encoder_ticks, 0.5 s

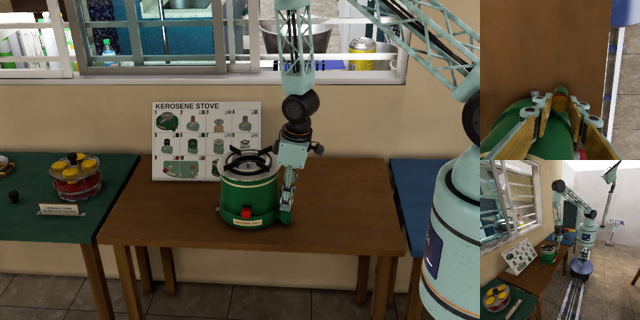R joints 39 56 131 -14 -14 162, 496 -359 93, 12 -3 -99, 14 99 -1, 32. Torso joints 271. Base. Camera 439 1021 1041, 13 -86 -50, -99 -12 -5
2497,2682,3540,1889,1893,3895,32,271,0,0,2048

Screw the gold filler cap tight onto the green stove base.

2502,2683,3537,1852,1894,3928,43,271,0,0,2048
